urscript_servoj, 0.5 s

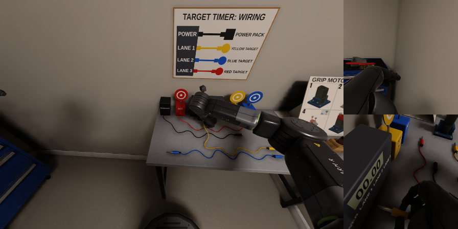R joints 82 29 -83 88 -129 104 -19, 579 -182 30, 41 18 -89, -9 -97 -24, 2, tips 17 34 106, 19 58 107, 6 45 64, -10 43 56, -22 41 51. L joints 66 103 -24 138 49 -96 118, 362 482 376, 78 16 -60, -9 -93 -36, 96, tips 15 12 123, 21 -106 124, 4 -106 125, -13 -107 122, -28 -104 102. Torso joints 257. Base. Head 0 38. Camera 113 2 503, 74 0 -67, 0 -100 0
servoj([1.4294, 0.5033, -1.4545, 1.5435, -2.2520, 1.8135, -0.3292]) # right
rq_move(249) # right
set_thumb([0.017, 0.034, 0.106]) # right
set_index([0.019, 0.058, 0.107]) # right
set_middle([0.006, 0.045, 0.064]) # right
set_ring([-0.010, 0.043, 0.056]) # right
set_little([-0.022, 0.041, 0.051]) # right
servoj([1.1604, 1.7936, -0.4153, 2.4107, 0.8523, -1.6698, 2.0610]) # left
rq_move(0) # left
set_thumb([0.015, 0.012, 0.123]) # left
set_index([0.021, -0.106, 0.124]) # left
set_middle([0.004, -0.106, 0.125]) # left
set_ring([-0.013, -0.107, 0.122]) # left
set_little([-0.028, -0.104, 0.102]) # left
set_torso([0.257])
set_base([0.000, 0.000, 0.0000])
set_head([-0.0004, 0.6640])

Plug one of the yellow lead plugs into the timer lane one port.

servoj([1.4351, 0.4817, -1.4555, 1.4859, -2.2549, 1.8000, -0.3444]) # right
rq_move(254) # right
set_thumb([0.018, 0.037, 0.104]) # right
set_index([0.019, 0.054, 0.106]) # right
set_little([-0.021, 0.040, 0.052]) # right
servoj([1.1599, 1.7924, -0.4138, 2.4112, 0.8523, -1.6712, 2.0608]) # left
set_head([0.0008, 0.6635])
